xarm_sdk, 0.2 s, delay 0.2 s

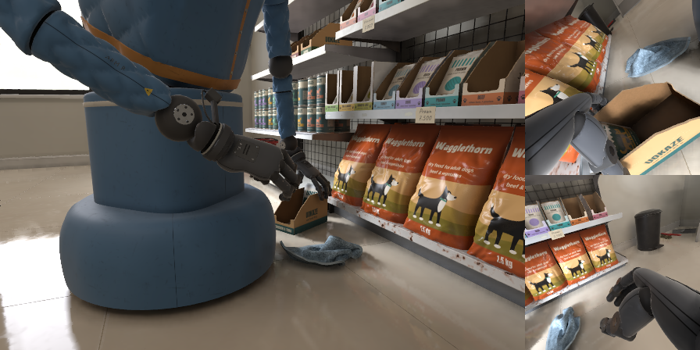R 373 -133 287, -4 75 -66, 100 1 -5, 30, tips 17 23 124, 25 68 125, 6 70 125, -15 69 121. L 246 481 109, 2 8 -100, -94 33 1, 96, tips 17 23 117, 30 -115 117, 6 -119 117, -19 -118 114. Camera 615 -695 407, -43 89 -17, 90 43 -1
right.set_servo_cartesian([373.0, -132.5, 287.4, -176.0, -48.2, 87.8])
right.set_gripper_position(264)
right.move_thumb(17.3, 22.6, 123.6)
right.move_index(25.4, 67.7, 124.5)
right.move_middle(5.6, 70.2, 124.6)
right.move_ring(-14.5, 69.0, 121.2)
left.set_servo_cartesian([246.4, 480.7, 109.4, 179.7, 4.8, -109.3])
left.set_gripper_position(850)
left.move_thumb(16.9, 23.0, 117.1)
left.move_index(30.1, -114.8, 117.4)
left.move_middle(5.6, -118.7, 116.7)
left.move_ring(-19.2, -118.4, 113.8)

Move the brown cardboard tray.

right.set_servo_cartesian([372.5, -132.0, 289.1, -176.0, -48.3, 87.8])
right.set_gripper_position(149)
right.move_thumb(16.4, 25.9, 123.1)
right.move_index(25.2, 67.9, 124.3)
right.move_middle(5.6, 68.1, 125.3)
right.move_ring(-14.8, 68.2, 121.2)
left.set_servo_cartesian([245.5, 481.2, 110.8, 179.7, 4.8, -109.5])
left.move_thumb(16.8, 25.2, 115.8)
left.move_index(30.2, -117.7, 116.2)
left.move_middle(5.6, -119.0, 117.6)
left.move_ring(-19.1, -119.0, 113.4)
